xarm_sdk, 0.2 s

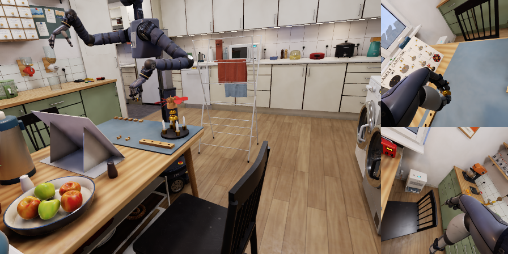R 608 -58 1314, 0 0 -100, 100 1 0, 96, tips 15 -12 123, 21 106 124, 4 106 125, -13 107 122, -28 104 102. L 289 438 967, 1 0 -100, -99 10 -1, 8, tips 15 -36 124, 24 -59 125, 6 -59 125, -10 -43 56, -22 -42 51. Base. Camera 681 1790 1270, -46 -82 -35, -86 51 -7
right.set_servo_cartesian([607.7, -58.5, 1313.6, -179.8, 0.0, 90.5])
right.set_gripper_position(850)
right.move_thumb(14.9, -12.1, 123.1)
right.move_index(21.1, 105.6, 124.2)
right.move_middle(3.9, 106.3, 125.3)
right.move_ring(-12.5, 106.7, 121.6)
right.move_little(-28.2, 104.4, 102.2)
left.set_servo_cartesian([288.6, 438.3, 967.1, -179.6, -0.2, -95.8])
left.set_gripper_position(71)
left.move_thumb(15.4, -36.2, 124.2)
left.move_index(23.5, -59.4, 124.6)
left.move_middle(6.3, -59.0, 125.4)
left.move_ring(-10.0, -42.9, 55.7)
left.move_little(-21.9, -41.8, 51.1)
base.move(0.0, 0.0, 0.0)

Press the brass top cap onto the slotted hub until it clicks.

right.set_servo_cartesian([607.7, -58.6, 1313.6, -179.8, 0.0, 90.5])
left.set_servo_cartesian([260.6, 483.2, 985.4, -180.2, 0.0, -84.6])
left.set_gripper_position(0)
left.move_thumb(16.6, -57.0, 116.2)
left.move_index(21.7, -49.8, 121.0)
left.move_middle(5.5, -47.6, 119.6)
left.move_ring(-9.9, -42.6, 55.9)
left.move_little(-21.3, -41.2, 51.6)
base.move(0.0, 0.1, 0.0)
